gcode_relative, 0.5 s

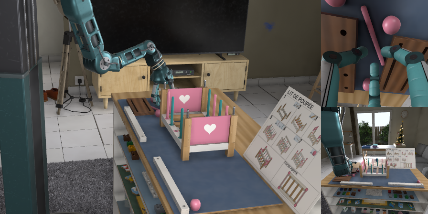R 400 287 56, 0 0 -100, -100 5 0, 28, tips 0 -22 152, 19 11 152, -19 11 152. Base. Camera 466 -1671 795, -3 93 -36, 100 5 4

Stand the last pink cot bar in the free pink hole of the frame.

G91 G1 X5.5 Y-8.0 Z-5.9 A0.0 B0.0 C-9.9 S28.2
